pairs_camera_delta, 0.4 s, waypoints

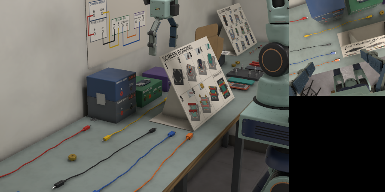R 66 -161 1525, -1 94 34, 52 -29 81, 135. Base. Camera 659, 0 -94 -34

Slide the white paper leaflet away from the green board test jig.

position x=+21 y=-31 z=+61 rotation rx=+10.2 ry=+15.0 rz=+8.3 grip=-27 | base forward=+0 left=+0 turn_left=+0.0
